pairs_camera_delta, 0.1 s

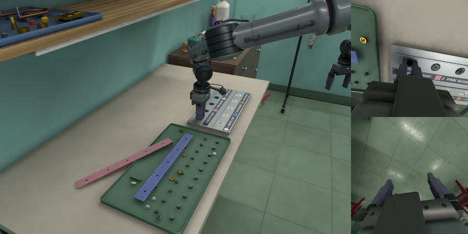R 844 -161 1370, 1 85 52, 97 -12 19, 94. L 110 -5 1155, 1 86 52, 45 -47 76, 16. Base. Camera 627, -1 -85 -52

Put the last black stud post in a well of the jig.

R: position x=+0 y=+0 z=+0 | L: position x=+0 y=+1 z=+1 rotation rx=+0.1 ry=+0.0 rz=+0.1 grip=+15 | base forward=+0 left=+0 turn_left=+0.0
